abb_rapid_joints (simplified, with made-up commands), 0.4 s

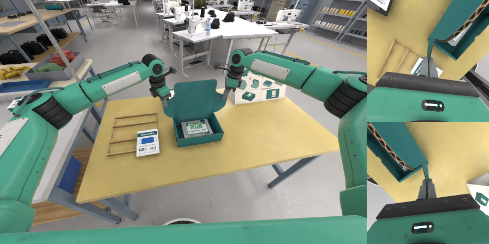R joints 94 37 -95 73 99 -83 -41, 723 -252 203, 3 13 -99, 97 -25 -1, 2. L joints 84 24 -79 83 84 -89 0, 673 69 201, 7 -12 -99, -85 -53 1, 2. Torso joints 620. Base. Camera 137 -4 631, 69 -3 -73, -4 -100 0
T_ROB_R: MoveAbsJ [94.1,37.4,-95.1,73.1,98.9,-82.6,-40.6], v10, fine, tool0;
T_ROB_R: g_MoveTo 2.0;
T_ROB_L: MoveAbsJ [84.0,24.0,-79.3,82.8,83.7,-89.3,0.2], v10, fine, tool0;
T_ROB_L: g_MoveTo 2.0;
Set_torso [619.9];
Set_base [0.0,0.0,0.0];

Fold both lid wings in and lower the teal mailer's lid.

T_ROB_R: MoveAbsJ [94.2,39.3,-95.7,78.9,96.4,-80.4,-19.3], v60, fine, tool0;
T_ROB_R: g_MoveTo 0.0;
T_ROB_L: MoveAbsJ [83.6,23.5,-79.7,85.5,81.3,-89.7,20.6], v40, fine, tool0;
T_ROB_L: g_MoveTo 0.0;
Set_torso [624.2];
